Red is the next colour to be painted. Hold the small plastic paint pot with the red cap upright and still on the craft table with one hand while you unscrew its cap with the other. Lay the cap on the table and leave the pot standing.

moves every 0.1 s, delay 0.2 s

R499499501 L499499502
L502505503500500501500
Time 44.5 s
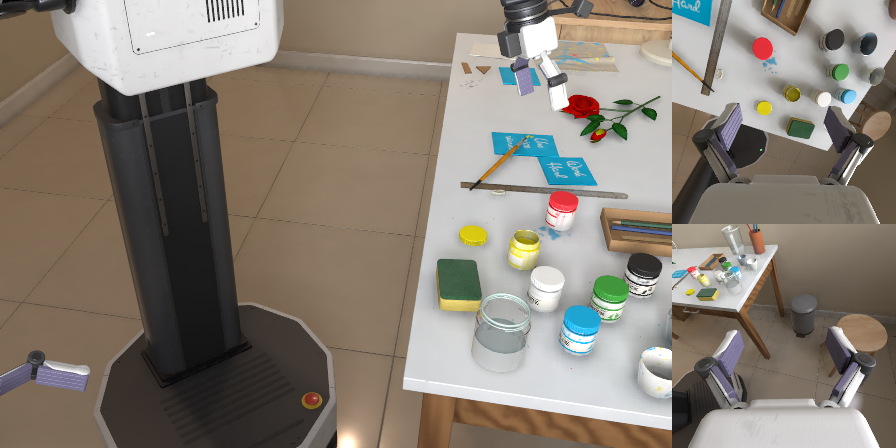C535 R447622346593535511508509401096e382540385 L586620503530594486523479405096e579542584

L506514505501499503500
L512526507502499505500
L517537508503499508500
L519543509504498509500
L520544509504498509500
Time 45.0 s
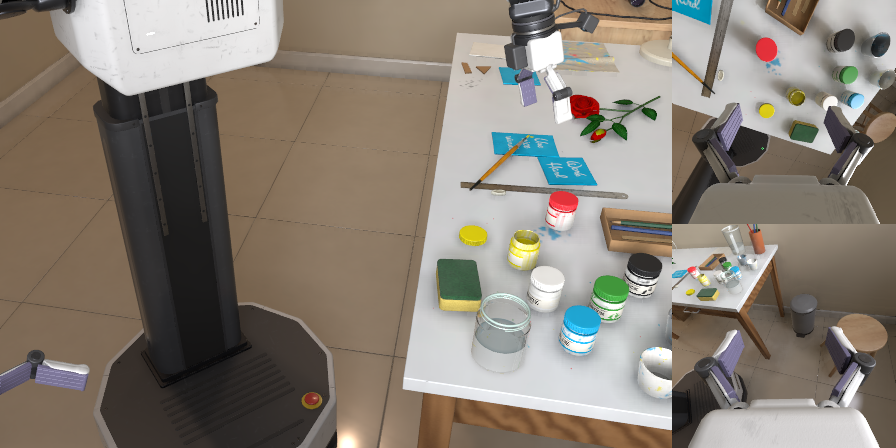C535 R447622346593535511508509401096e382540385 L590628505525596488525482405096e579543583

L520544508504498509500
L520543508504498509500
L520541508503498509500
L520540508503498509500
L518533507502499506500
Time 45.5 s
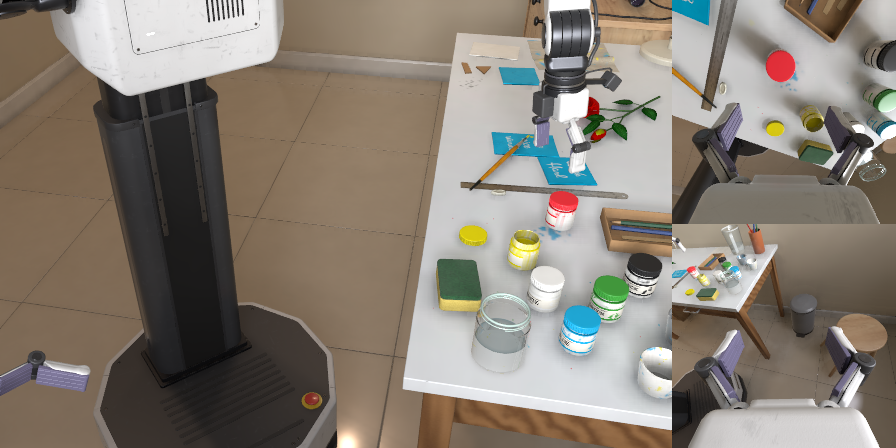C535 R447622346593535511508509401096e382540385 L600651509509600497530494405096e584536562

L513522505501499504500
L507510504
L502503502500500500500
hold
hold
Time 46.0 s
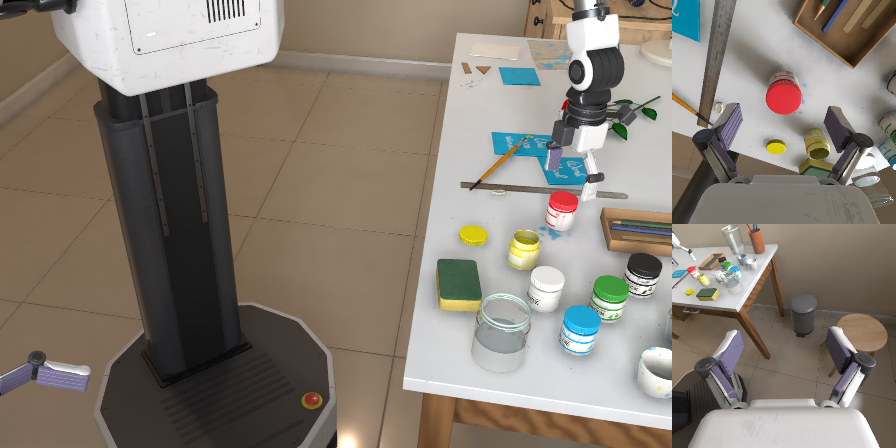C535 R447622346593535511508509401096e382540385 L608664511500600499532500405096e587541545

hold
hold
hold
L498498502
L497497503
hold
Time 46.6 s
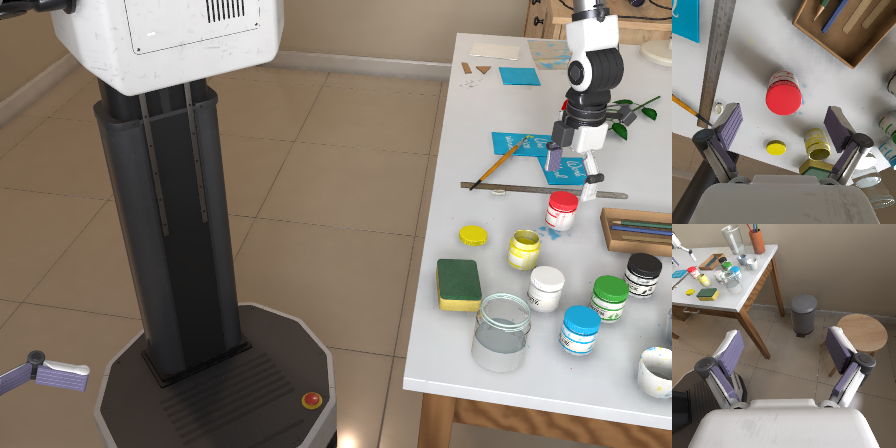C535 R447622346593535511508510401096e382540385 L608664511500600500532500405096e587541545

hold
hold
L499508500500500500472
L498516500
L498517499
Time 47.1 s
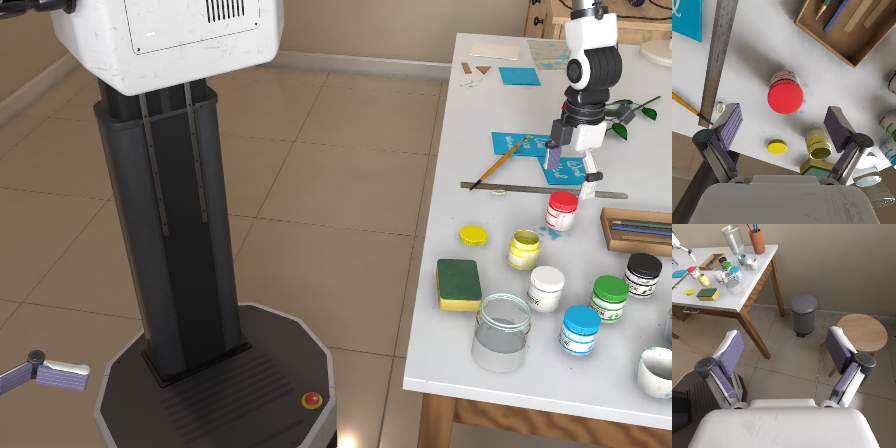C535 R447622346593535511508509401096e382540385 L607664511500600500532499405096e587541546

L498513499500500500500
L498506500
hold
hold
L499499502500500500460
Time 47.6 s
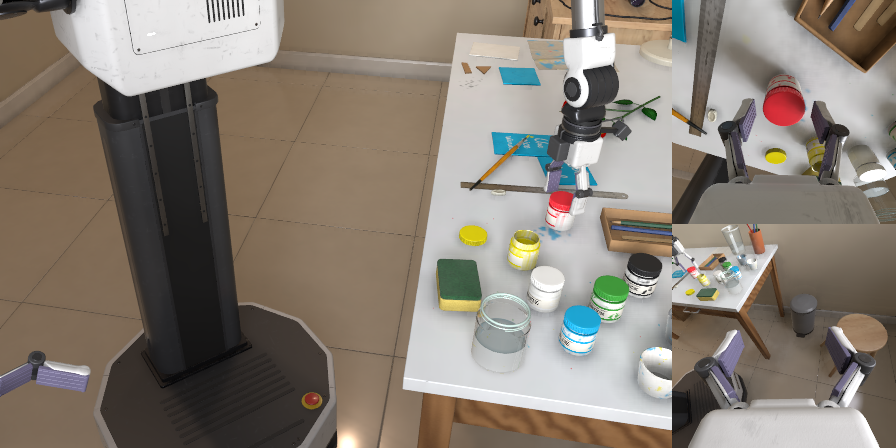C535 R447622346593535511508510401096e382540385 L607671511500600500532500405068e588545538

L499499501500500500460
L499499501500500500460
L498499501500500500460
L499499501500500500490
L499499501500500500490
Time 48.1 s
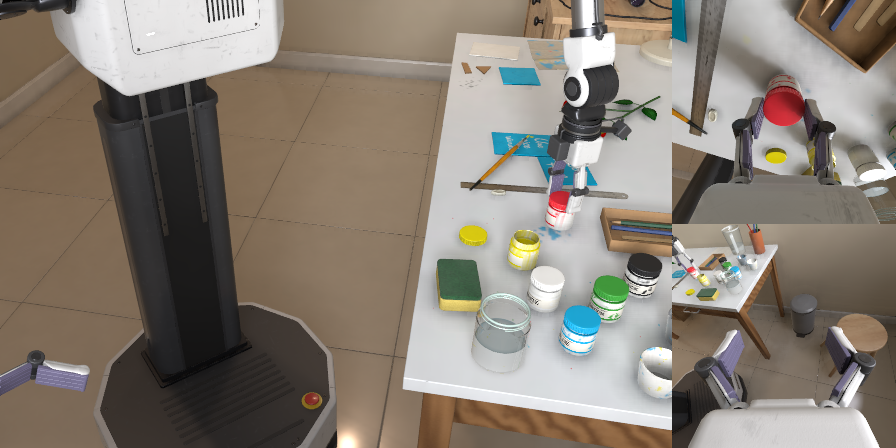C535 R447622346593535511508510401096e382540385 L607671511500600500532500405048e588545538

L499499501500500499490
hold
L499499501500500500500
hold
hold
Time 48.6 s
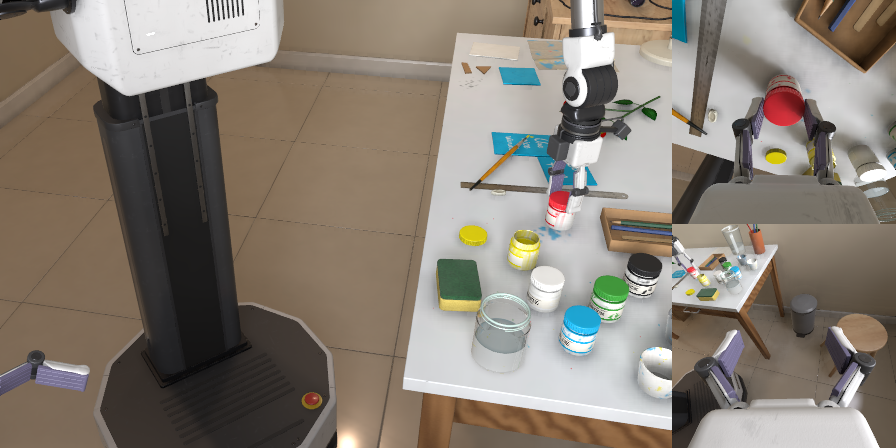C535 R447622346593535511508509401096e382540385 L607671511500600500532500405048e588545538

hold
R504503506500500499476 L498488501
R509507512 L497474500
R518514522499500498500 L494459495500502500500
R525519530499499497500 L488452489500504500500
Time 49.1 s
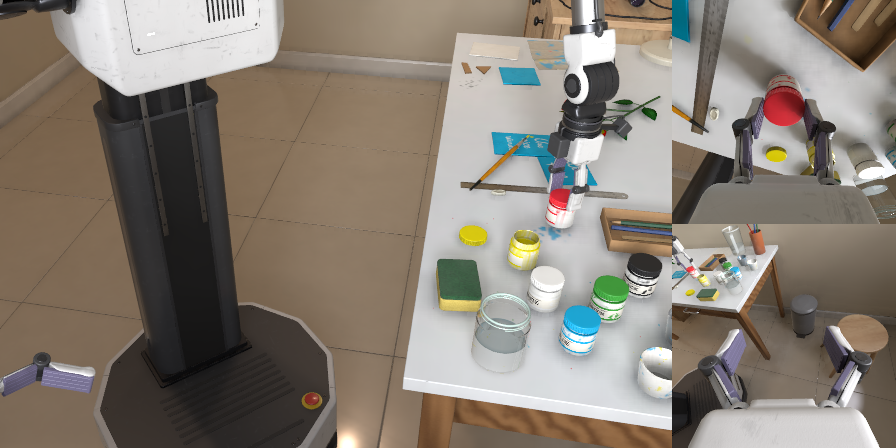C535 R448623347593535511508510401084e382540385 L607668511500600500532500405048e588544540

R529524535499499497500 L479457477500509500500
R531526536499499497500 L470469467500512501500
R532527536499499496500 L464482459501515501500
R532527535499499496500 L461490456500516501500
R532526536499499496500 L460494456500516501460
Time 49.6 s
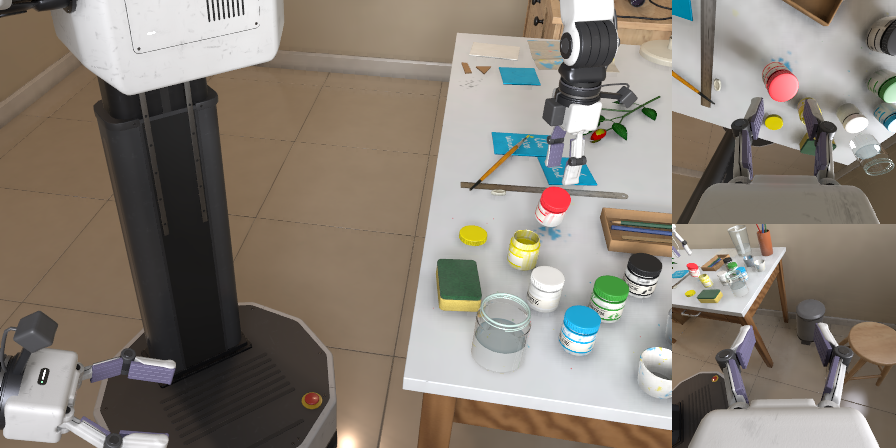C535 R462634363594531511510507401072e395544384 L598649500501600500519500402048e584530544

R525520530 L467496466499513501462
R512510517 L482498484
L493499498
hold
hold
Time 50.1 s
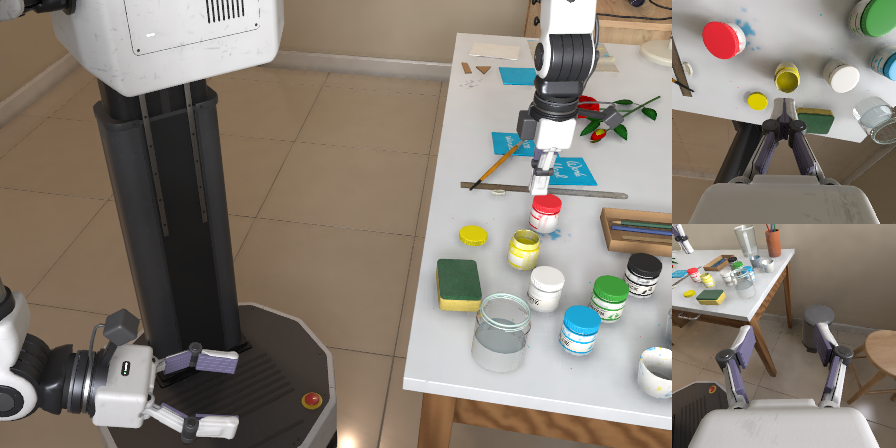C535 R474644375596527512511506401072e412553385 L584647484501600501499501400000e575521516

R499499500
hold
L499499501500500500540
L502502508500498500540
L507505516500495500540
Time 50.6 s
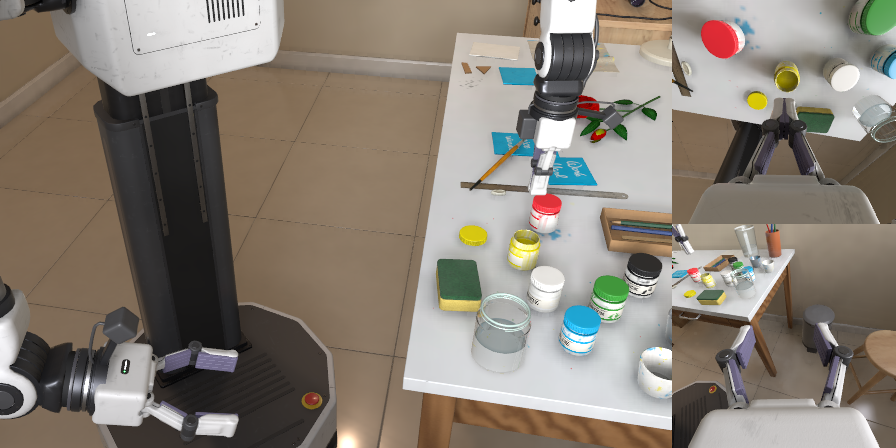C535 R474644375596527512511506401072e412553385 L584647484500600500499500400000e576521517

L513510526500491500540
L519513534500487499535
L521516538500485499500
L522516539500485499500
L520520535501487500500
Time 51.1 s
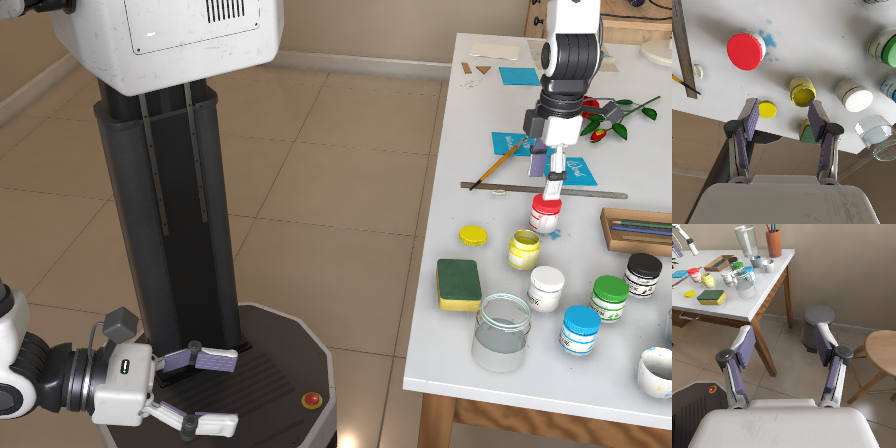C535 R474644375596527512511506401072e412553385 L591652495500600500513500401068e581526529

L516523530501489500500
L510522519501493499500
L504517508
L500510502
hold
